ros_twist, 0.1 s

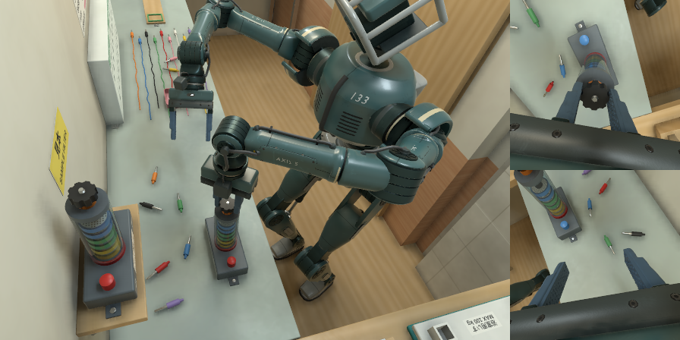R 506 -133 202, 31 51 -80, 85 -52 0, 80. L 532 107 201, 1 0 -100, -60 80 0, 36. Base. Camera 788 509 856, -42 -52 -74, -84 54 9

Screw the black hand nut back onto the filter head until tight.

right_twist: {linear: {x: 0.000, y: 0.000, z: 0.000}, angular: {x: 0.00, y: 0.00, z: 0.00}}
right_gripper: {position: 0.080}
left_twist: {linear: {x: -0.004, y: -0.007, z: 0.000}, angular: {x: -0.01, y: 0.11, z: -2.14}}
left_gripper: {position: 0.026}
cmd_vel: {linear: {x: 0.000, y: 0.000}, angular: {z: 0.00}}
